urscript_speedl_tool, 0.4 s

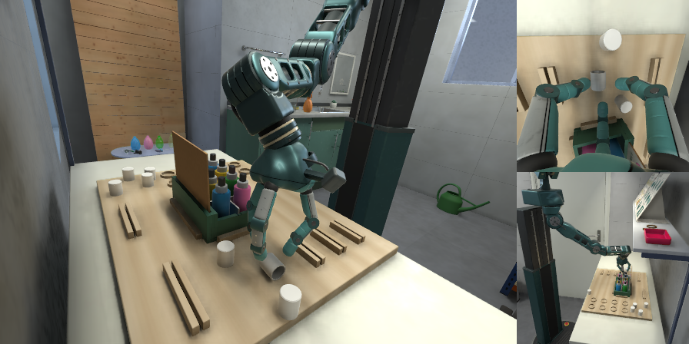R 35 233 306, -11 96 -27, -99 -12 -5, 44, tips 0 -31 152, 26 15 152, -26 15 153. Base. Camera 1158, 3 35 94, 100 -8 0

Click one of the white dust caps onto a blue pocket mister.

speedl(in_tool([-0.003, -0.001, 0.009, 0.00, 0.00, -0.01]), a=5)
rq_move(179)
set_thumb([0.000, 0.000, 0.000])
set_index([0.000, 0.000, 0.000])
set_middle([0.000, 0.000, 0.000])
set_base([0.000, 0.000, 0.000])
